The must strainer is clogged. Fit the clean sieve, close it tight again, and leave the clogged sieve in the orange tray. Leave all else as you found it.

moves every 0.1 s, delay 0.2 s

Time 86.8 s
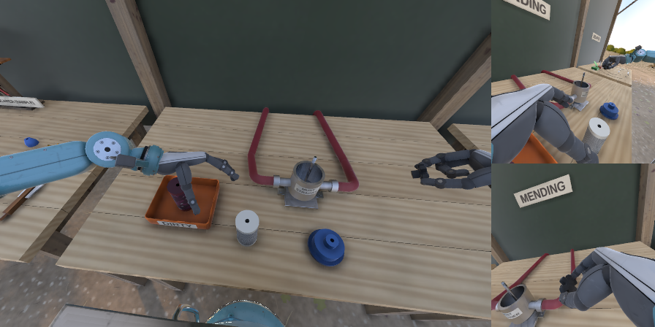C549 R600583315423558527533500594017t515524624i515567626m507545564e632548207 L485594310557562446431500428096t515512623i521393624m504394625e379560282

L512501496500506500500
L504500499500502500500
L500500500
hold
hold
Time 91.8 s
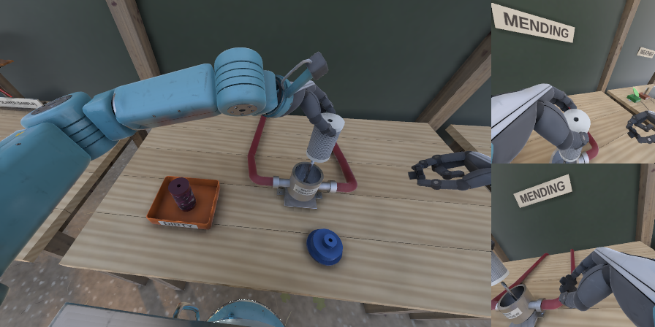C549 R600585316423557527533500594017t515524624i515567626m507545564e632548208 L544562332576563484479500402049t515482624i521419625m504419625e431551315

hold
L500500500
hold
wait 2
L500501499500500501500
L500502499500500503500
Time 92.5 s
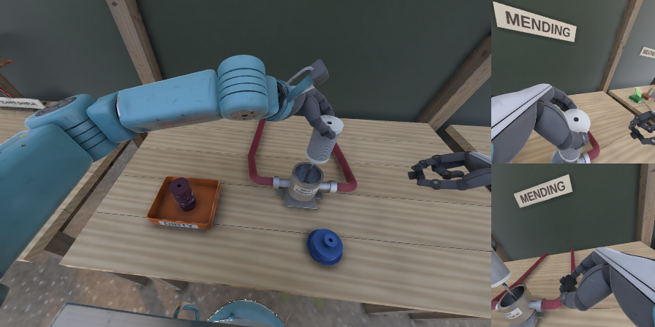C549 R600585316423557527533500594017t515524624i515567626m507545564e633548208 L544563332576563485480500402049t515482624i521419625m504419625e432552315

L500503499500500503500
Rt499508499 L500504500
L499505500
Rt501508499 L499505500
L500505500
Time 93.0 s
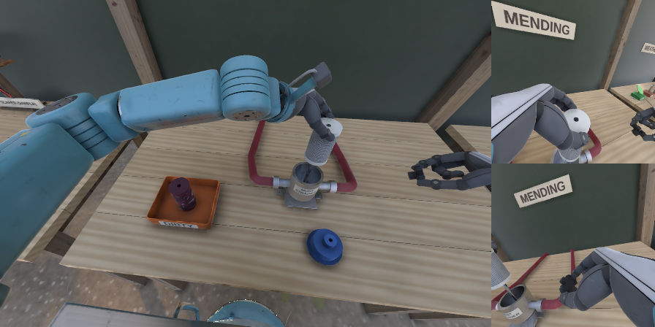C549 R600585316423557527533500594017t514524624i515567626m507545564e633548208 L544565332574566485480500402049t515482624i521419625m504419625e432551315

L500505500
L500504500
L500502500
hold
hold
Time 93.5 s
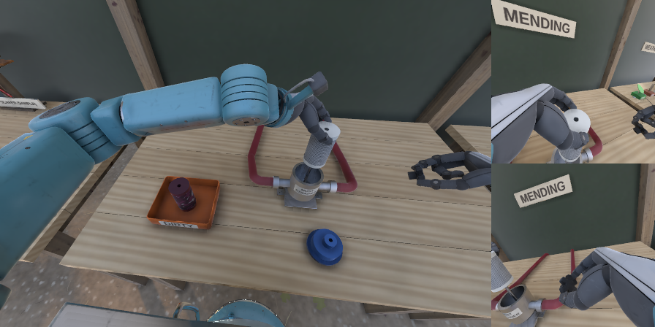C549 R600585316423557527533500594017t515524625i515567626m507545564e633548208 L544567332574565485480500402049t515482624i521419625m504419625e432553315

L500511500
L500523500
L500534500e497519496
L500539500e497521495
L500543500
L500543500
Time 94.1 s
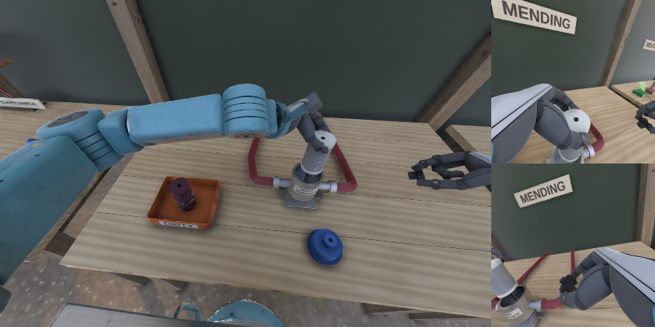C549 R600585316423557527533500594017t515524625i515567626m507545564e633548208 L544575332574566485480500402049t515482624i521419625m504419625e431558314

L500538500
L500532500
L500523500e500511495
L500515500
L499507500
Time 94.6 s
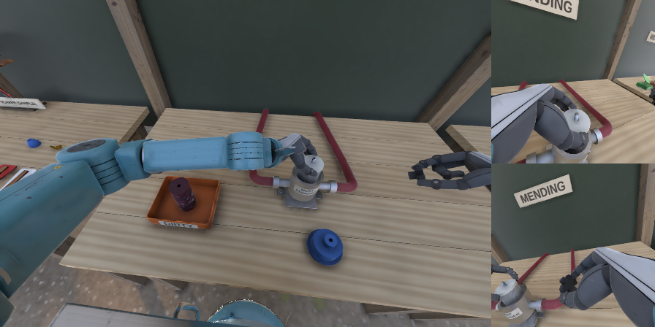C549 R600585315423557527533500594017t515524625i515567626m507545564e633548208 L544596332574566485480500402049t515482624i521419625m504419625e431571309

hold
L500501500
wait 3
L500500500t500490499i500506500m501504500
Lt499500500i500500501m500500501
L500499500t500501500i500499500m500499500
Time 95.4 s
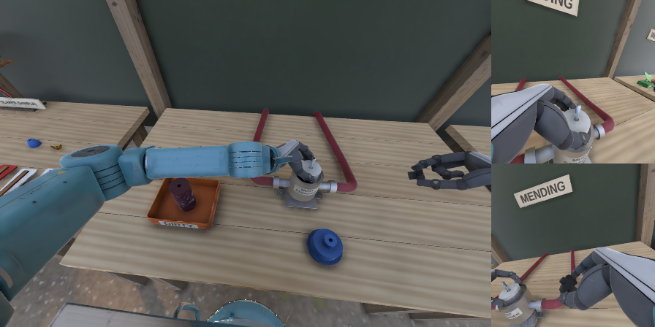C549 R600585316423557527533500594017t515524625i515567626m507545564e633548208 L544600332574566485480500402049t515482624i521419625m504419625e431573309

L499497501t500501500i500499500m500499500
L495488501t500501500i500498500m500498500
L491477502t500502500i500497500m500497500
L487465501t500510500i500492500m500492500
L486456498t500515500i500488500m500487500e487471508
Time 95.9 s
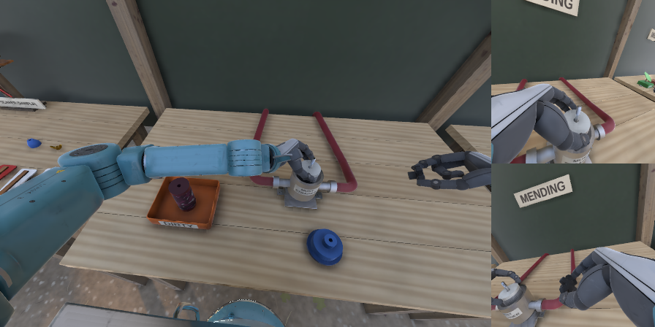C549 R600585315423557527533500594017t515524625i515567626m507545564e633548208 L542597332574566485480500402054t515485624i521416626m504416626e429570309

L492450491t500518500i500485500m500484500e492468509
L499449483500501499500t500518498i500489499m500485499e501471508
L505453474i500492498e507476507
L507461467500501498500e511481506
L509484460499501498500m500499500e514496503
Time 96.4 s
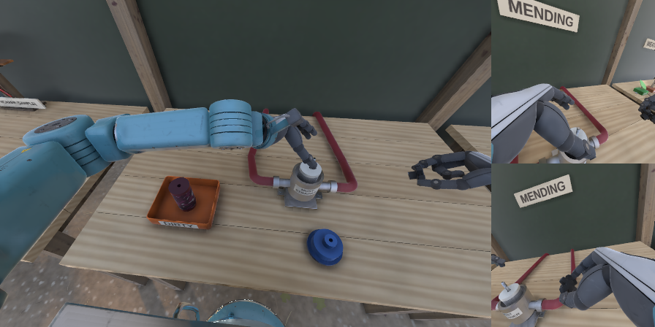C549 R600585315423557527533500594017t515524625i515567626m507545564e633548208 L538575329574565485480500402093t515506624i521398625m504398626e426558313

L510509455499502498500e516513500
L509528457499502498500t500501500e515527496
L508538463499501497500e512534493
L506546472e508537489
L505551478500501499500e504538486
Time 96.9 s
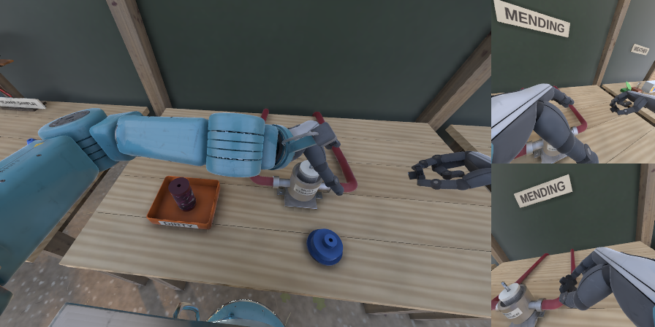C549 R600585315423557527533500594017t515524625i515567626m507545564e633548208 L542571308576563483478500403096t515512623i521399626m504394625e433559314

L504553482500501499500e500538483
L503553485e498536482
L503551486e498533481
L503546488500500499500e498528482
L502536490
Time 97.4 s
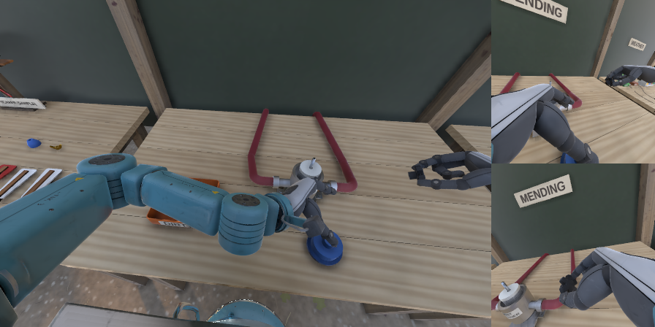C549 R600585315423557527533500594017t515524625i515567626m507545564e633548208 L545597297578560482477500403096t515512623i521399626m504394625e435579306

L501525493
L500513497
hold
L500501500
hold
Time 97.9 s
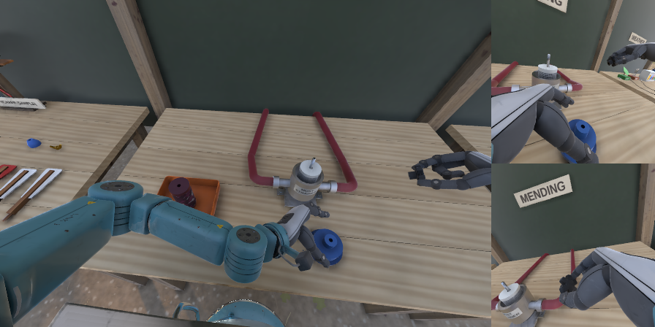C549 R600585315423557527533500594017t515524625i515567626m507545564e633548208 L546613292578560481477500403096t515512623i521399626m504394625e434589299

hold
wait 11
L507513499t500491502i500501500m500505501
L513525497t500485502i500507500m500510501e511511492
L513527496t500484501i500508499m500512500
L510519498t500489500i500506499m500511500
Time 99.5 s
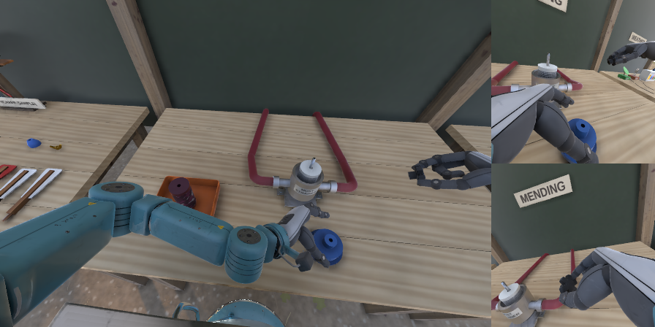C549 R600585315423557527533500594017t515524625i515567626m507545564e633548208 L547616292578560481477500403096t515510623i521400626m504395625e435590298

L506511498t500490499i500507499m500511499
L502505500t500488500i500511500m500512500
L500502500t500499500i500505500m500499500
L500502500t500491500i500502500m500501500
Lt500482499i499505500m500503499
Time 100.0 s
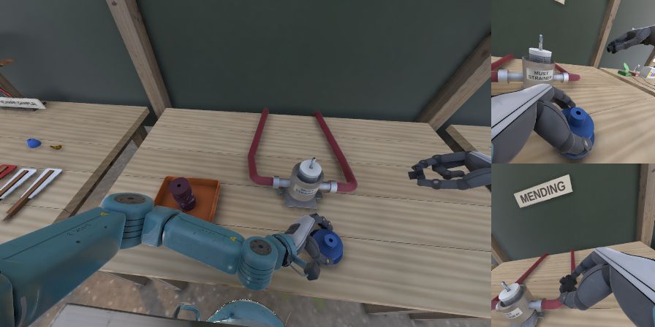C549 R600585315423557527533500594017t515524625i515567626m507545564e633548208 L551624291578560481477501403066t515493624i521412625m504411625e438594295

Lt500476498i499511500m500507499
Lt500479498
Lt500479497i499513500m500509499
hold
L500495500
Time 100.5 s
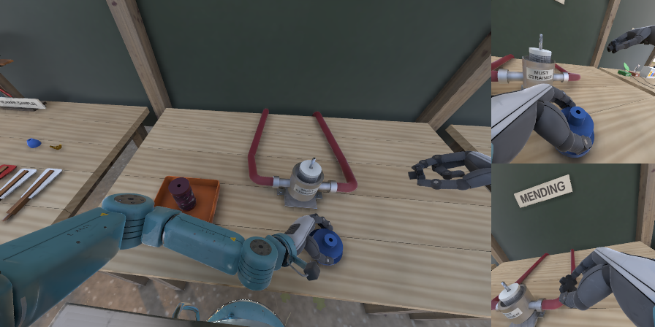C549 R600585315423557527533500594017t515524625i515567626m507545564e633548208 L552624291578560482477501403065t516490624i521411625m504410625e438594295

L500485500
L500471501e502486512
L499460503e504480517
L498454509e503476519
L497453516e500473520
L496453523e497469520
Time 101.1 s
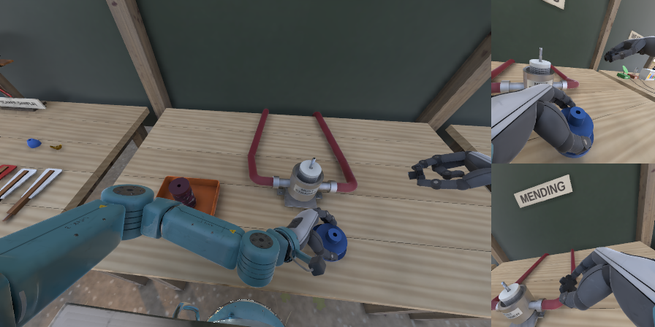C549 R600585315423557527533500594017t515524625i515567626m507545564e633548208 L551614291578560482477500403065t515490624i521411625m503411625e439590299

L495455527e494468519
L494458531500499500500e491467517
L493461534e489468514
L493464537500499500500e488468512
L492466539500499500500t499479498m502509500e487470510
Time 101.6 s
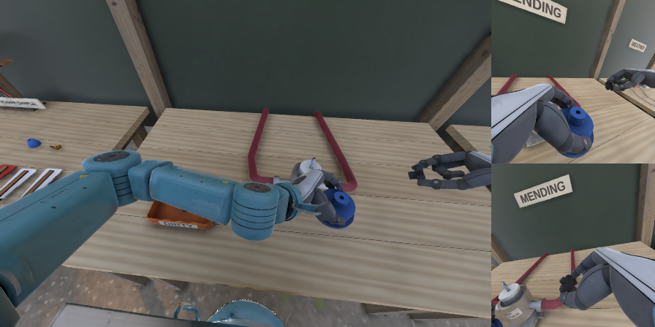C549 R600585315423557527533500594017t515524625i515567626m507545564e633548208 L549590303578560482477500403065t515490624i521411625m503411625e437574309

L492473542e487474507
L491483546500499500500e486481503
L492501541500498500500e489493500
L494521527e493508497
L497532513t502479498m500509499e496518495
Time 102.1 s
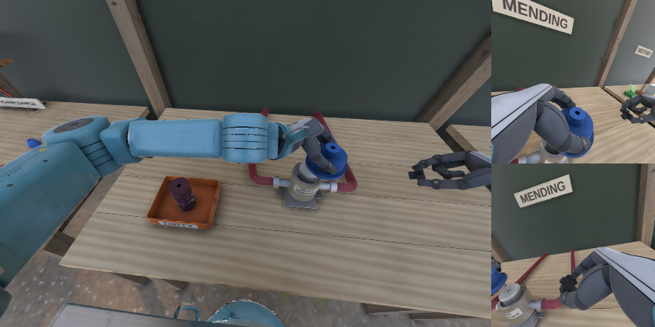C549 R600585315423557527533500594017t515524625i515567626m507545564e633548208 L545575325578560483479500402065t513491624i521411625m504410626e431560313

L499528504e498517495
L500517500
L500508499
hold
L500500500t503479498
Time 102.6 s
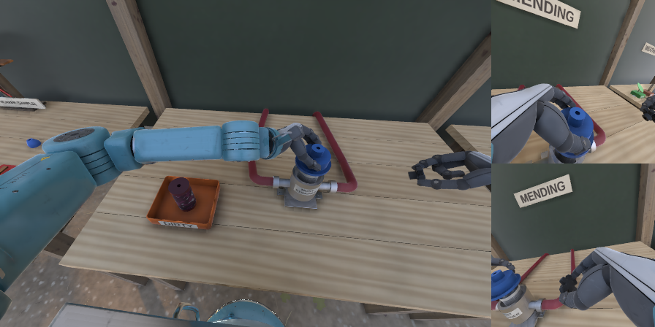C549 R600585315423557527533500594017t515524625i515567626m507545564e633548208 L544586332578560484480500402065t513491624i521412625m504410626e429565311

hold
hold
hold
hold
Rt500509498i501492498 L500500499
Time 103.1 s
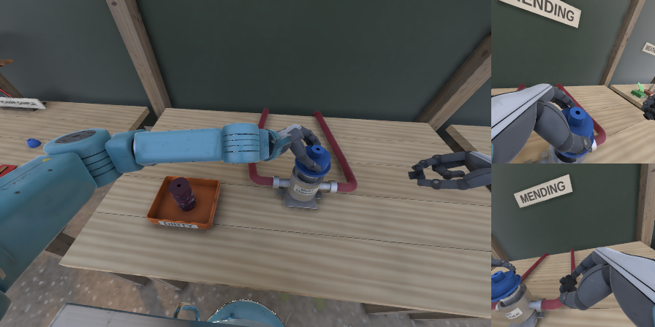C549 R600585315423557527533500594017t515524625i515567626m507545564e633548208 L544587332578560484480500402065t515491624i521412625m504411626e429566311

L500502499501500500500
L500506499
L500509500
L500511500
L500512500
L500511500
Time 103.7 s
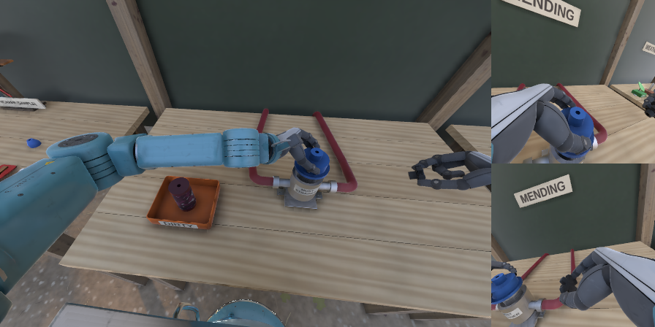C549 R600585315423557527533500594017t515525624i515567626m507545564e633548208 L544590332578560484480501402065t515491624i521412625m504411626e429567311

L500510500
hold
L500502500
hold
hold
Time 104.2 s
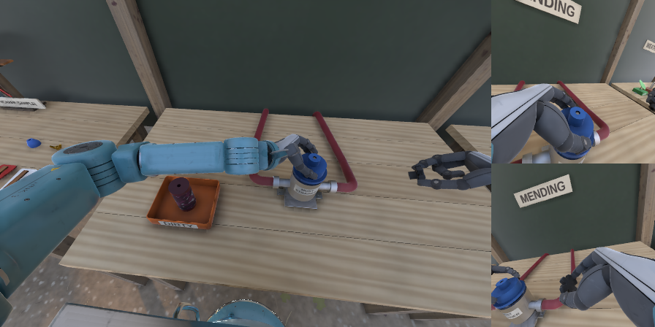C549 R600585315423557527533500594017t515525624i515567626m507545564e633548208 L544594332578560484480501402065t515491624i521412625m504411626e429571309

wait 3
L500500500
hold
L500502500500500501500
L500503500
L500504500
L500504500
L500504500
L500504500
L500503500
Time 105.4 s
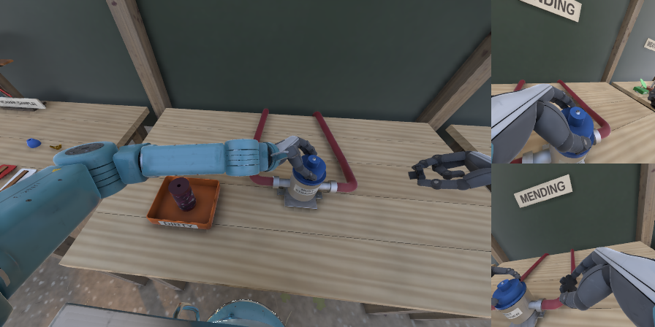C549 R600585315423557527533500594017t515525624i515567626m507545564e633548208 L544596332578561484480501402065t515491624i521412625m504411626e429571309

hold
hold
R497499501504496497500 Lt500489499i499506500m501504499
R492498502509491493500 L500500500t499500500i500500501m500500501
R488497504513486490500 L500499500t500501500i500499500m500499500
